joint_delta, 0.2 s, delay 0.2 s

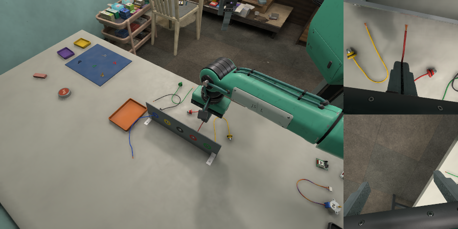R joints 106 31 -87 101 -74 99 -108, 548 -97 225, 0 0 -100, 0 100 0, 110. L joints 103 47 -107 95 98 -81 -77, 623 278 65, 1 -1 -100, 83 -55 1, 2. Torso joints 512. Camera 728 624 589, 3 -56 -82, -100 -3 -1

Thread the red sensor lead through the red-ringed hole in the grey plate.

L498499500495500501496499
